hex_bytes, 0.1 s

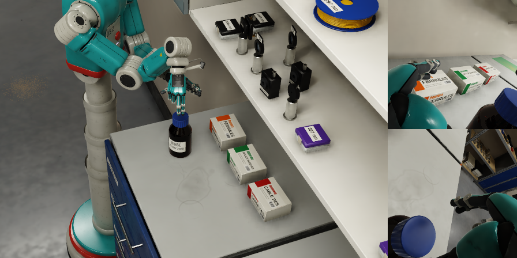R -14 1177 1404, 0 100 0, 0 0 -100, 63, tips 10 -8 81, 16 69 82, 4 70 83, -6 26 44, -14 26 39. L -15 1221 1502, 4 26 -97, -100 0 -4, 63, tips 10 25 70, 13 -89 70, 3 -88 71, -8 -88 68, -20 -83 55. Camera 1362, 1 67 74, 100 -2 0

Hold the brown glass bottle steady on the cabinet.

7FE8008628008008000008008008008008008008008008008008008008008008007A6803817800800800000800800800800800800800800800800800800800800800
